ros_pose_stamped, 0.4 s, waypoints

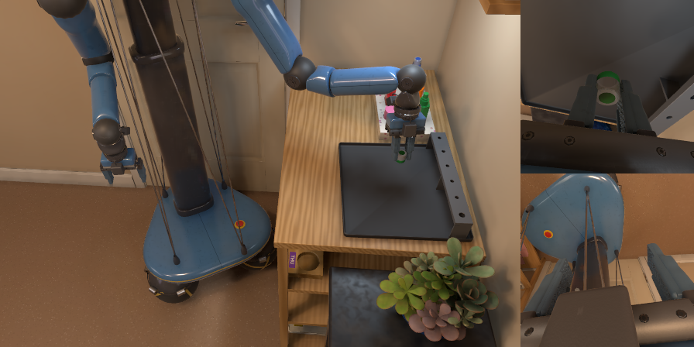R 147 -225 807, -14 2 -99, -35 -94 3, 94. L 538 517 930, 25 -10 -96, 37 93 0, 27. Base. Camera 1224 -178 1821, -65 25 -72, 40 92 -5
right_pose: {position: {x: 0.1475, y: -0.2246, z: 0.8071}, orientation: {x: 0.982, y: -0.177, z: -0.070, w: 0.002}}
right_gripper: {position: 0.0940}
left_pose: {position: {x: 0.5382, y: 0.5173, z: 0.9296}, orientation: {x: 0.185, y: 0.974, z: -0.024, w: 0.131}}
left_gripper: {position: 0.0268}
base: {forward: 0.0000, left: 0.0000, turn_left: 0.000}

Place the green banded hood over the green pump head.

right_pose: {position: {x: 0.1475, y: -0.2248, z: 0.8070}, orientation: {x: 0.982, y: -0.177, z: -0.070, w: 0.002}}
left_pose: {position: {x: 0.4655, y: 0.6071, z: 0.9730}, orientation: {x: -0.100, y: 0.986, z: 0.014, w: 0.131}}
left_gripper: {position: 0.0169}
base: {forward: -0.0002, left: 0.0000, turn_left: 0.000}
